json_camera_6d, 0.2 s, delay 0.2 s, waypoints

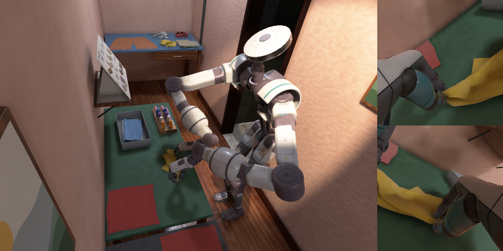R -57 214 1473, -36 70 62, -92 -37 -12, 7, tips 21 41 154, 30 67 156, 6 70 155. L -68 304 1309, -8 78 62, 98 -6 21, 0, tips 21 -44 154, 32 -63 155, 6 -64 154. Base. Camera 1110, 7 -78 -62
{"right": {"position": [-0.057, 0.214, 1.473], "rotation": [-0.148, 0.610, -0.778, -0.921, -0.372, -0.116], "gripper": 0.007, "thumb": [0.021, 0.041, 0.154], "index": [0.030, 0.067, 0.156], "middle": [0.006, 0.070, 0.155]}, "left": {"position": [-0.068, 0.304, 1.309], "rotation": [-0.197, -0.619, 0.760, 0.977, -0.057, 0.207], "gripper": 0.000, "thumb": [0.021, -0.044, 0.154], "index": [0.032, -0.063, 0.155], "middle": [0.006, -0.064, 0.154]}, "base": [0.000, 0.000, 0.000]}

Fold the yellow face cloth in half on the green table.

{"right": {"position": [-0.063, 0.211, 1.472], "rotation": [-0.148, 0.608, -0.780, -0.923, -0.369, -0.113], "gripper": 0.000, "thumb": [0.021, 0.051, 0.153], "index": [0.030, 0.060, 0.155], "middle": [0.006, 0.061, 0.154]}, "left": {"position": [-0.068, 0.304, 1.309], "rotation": [-0.196, -0.619, 0.760, 0.978, -0.061, 0.201], "gripper": 0.000, "thumb": [0.025, -0.077, 0.141], "index": [0.028, -0.041, 0.146], "middle": [0.007, -0.055, 0.150]}, "base": [0.000, 0.000, 0.000]}
